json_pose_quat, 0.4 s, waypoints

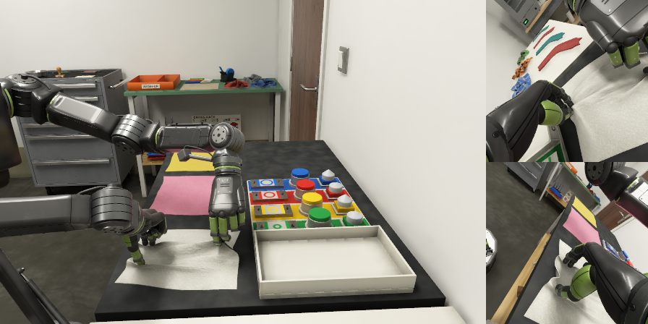R 508 127 19, -2 14 -99, -43 89 13, 45, tips 15 15 124, 23 76 125, 6 75 125, -10 41 65, -21 40 58. L 662 216 44, 7 1 -100, -40 92 -2, 0, tips 18 -47 123, 24 -60 125, 6 -42 123, -11 -43 56, -22 -41 51. Base. Camera 1007 -333 494, -43 82 -38, 89 46 -2
{"right": {"position": [0.508, 0.127, 0.019], "rotation": [0.006, -0.219, 0.973, 0.070], "gripper": 0.045, "thumb": [0.015, 0.015, 0.124], "index": [0.023, 0.076, 0.125], "middle": [0.006, 0.075, 0.125], "ring": [-0.010, 0.041, 0.065], "little": [-0.021, 0.040, 0.058]}, "left": {"position": [0.662, 0.216, 0.044], "rotation": [0.033, -0.203, 0.979, -0.002], "gripper": 0.000, "thumb": [0.018, -0.047, 0.123], "index": [0.024, -0.060, 0.125], "middle": [0.006, -0.042, 0.123], "ring": [-0.011, -0.043, 0.056], "little": [-0.022, -0.041, 0.051]}, "base": [0.000, 0.000, 0.000]}

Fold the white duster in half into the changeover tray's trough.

{"right": {"position": [0.506, 0.130, 0.013], "rotation": [0.012, -0.219, 0.975, 0.026], "gripper": 0.044, "thumb": [0.015, 0.016, 0.124]}, "left": {"thumb": [0.016, -0.053, 0.120], "index": [0.023, -0.054, 0.123], "middle": [0.005, -0.041, 0.122], "ring": [-0.010, -0.043, 0.057]}}
